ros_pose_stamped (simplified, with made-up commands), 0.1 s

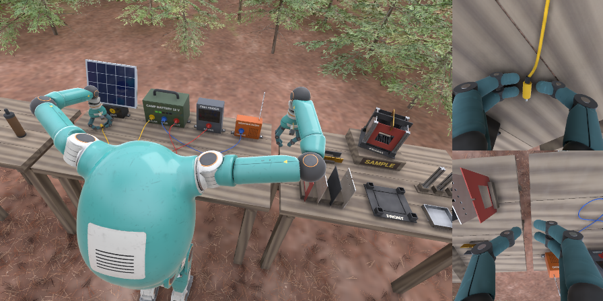R 358 -514 249, 1 0 -100, 1 100 0, 20, tips 0 -19 145, 12 18 147, -12 18 147. L 546 490 0, 0 0 -100, -73 69 0, 24, tips 0 21 130, 12 -20 131, -12 -20 131. Base. Camera -497 -318 950, 73 5 -68, 14 -99 8
right_pose: {position: {x: 0.3576, y: -0.5136, z: 0.2491}, orientation: {x: 0.006, y: 1.000, z: 0.000, w: 0.003}}
right_gripper: {position: 0.0200}
right_thumb: {thumb_x: 0.0000, thumb_y: -0.0191, thumb_z: 0.1455}
right_index: {index_x: 0.0115, index_y: 0.0177, index_z: 0.1466}
right_middle: {middle_x: -0.0115, middle_y: 0.0184, middle_z: 0.1467}
left_pose: {position: {x: 0.5465, y: 0.4902, z: -0.0004}, orientation: {x: -0.395, y: 0.919, z: 0.002, w: 0.001}}
left_gripper: {position: 0.0243}
left_thumb: {thumb_x: 0.0000, thumb_y: 0.0213, thumb_z: 0.1297}
left_index: {index_x: 0.0115, index_y: -0.0198, index_z: 0.1307}
left_middle: {middle_x: -0.0115, middle_y: -0.0204, middle_z: 0.1308}
base: {forward: 0.0000, left: 0.0000, turn_left: 0.000}

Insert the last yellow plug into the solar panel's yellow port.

right_pose: {position: {x: 0.3579, y: -0.5135, z: 0.2490}, orientation: {x: 0.006, y: 1.000, z: 0.000, w: 0.003}}
right_gripper: {position: 0.0205}
right_thumb: {thumb_x: 0.0000, thumb_y: -0.0195, thumb_z: 0.1453}
right_index: {index_x: 0.0115, index_y: 0.0176, index_z: 0.1466}
right_middle: {middle_x: -0.0115, middle_y: 0.0183, middle_z: 0.1466}
left_pose: {position: {x: 0.5463, y: 0.4903, z: -0.0013}, orientation: {x: -0.394, y: 0.919, z: 0.002, w: 0.000}}
left_gripper: {position: 0.0181}
left_thumb: {thumb_x: 0.0000, thumb_y: 0.0163, thumb_z: 0.1297}
left_index: {index_x: 0.0115, index_y: -0.0148, index_z: 0.1306}
left_middle: {middle_x: -0.0115, middle_y: -0.0154, middle_z: 0.1308}
